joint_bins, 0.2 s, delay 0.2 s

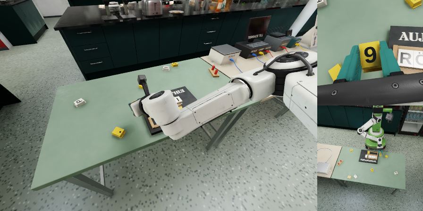R joints 52 85 -118 130 11 -66 -85, 870 72 125, 78 13 -61, 16 -99 0, 35. Torso joints 374. Base. Head -29 47. Camera 512 156 495, 60 -33 -73, -48 -87 0

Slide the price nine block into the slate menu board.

156 130 120 135 119 136 127 70 128 128 128 128 128 128
